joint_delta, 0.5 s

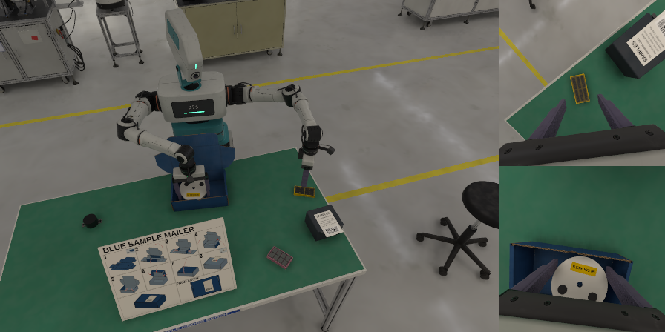R joints 104 9 -101 69 -74 87 57, 528 -27 61, 0 0 -100, 1 -100 0, 117. L joints 120 51 -124 57 -69 92 71, 536 482 114, 0 0 -100, 94 -35 0, 78. Torso joints 255. Base. Camera 1448 127 1182, -69 8 -72, 12 99 -1

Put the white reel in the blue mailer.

R464509474532474449518511 L495499498482501500514500 B500500500
